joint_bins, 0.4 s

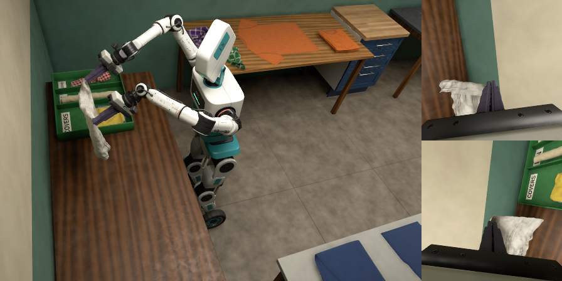R joints 152 15 -147 85 -72 37 149, 678 -161 495, 82 0 -57, -57 2 -82, 2. L joints 133 27 -113 84 81 -60 -28, 680 147 499, 83 -1 -56, 56 2 83, 2. Torso joints 395. Base. Camera 687 1254 1606, -31 -59 -74, -93 34 12

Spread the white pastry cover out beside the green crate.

129 127 127 128 127 128 128 0 128 128 128 128 128 128 125 2 128 128 128 128
